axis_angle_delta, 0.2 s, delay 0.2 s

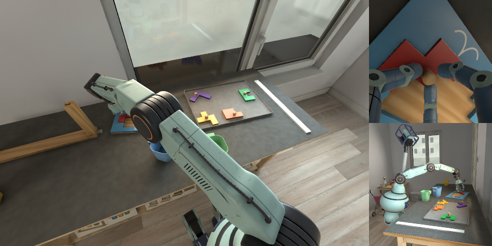R 674 213 42, 27 -22 -94, -13 -97 19, 23, tips 0 -20 145, 16 9 146, -17 10 146. Base. Camera 50 177 636, 56 -27 -79, -44 -90 0

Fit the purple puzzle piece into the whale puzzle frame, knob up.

position: 0.5 -1.8 5.2; rotation: -0.06 -0.04 1.00 5.3; gripper: 2.9; thumb: 0.0 -0.2 0.1; index: 0.4 0.2 0.0; middle: -0.2 0.2 0.0
